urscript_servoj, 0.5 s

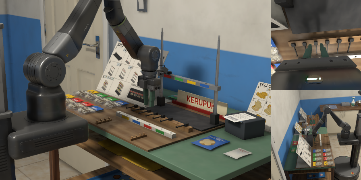R joints -7 51 89 0 40 7, 563 -4 74, 0 0 -100, 1 -100 0, 28. Torso joints 532. Base. Camera -607 -1383 617, 60 76 -26, 78 -62 1
servoj([-0.1224, 0.8828, 1.5509, -0.0031, 0.7059, 0.1155])
rq_move(190)
set_torso([0.532])
set_base([0.000, 0.000, 0.0000])

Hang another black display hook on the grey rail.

servoj([-0.1205, 0.9144, 1.5484, -0.0031, 0.6767, 0.1138])
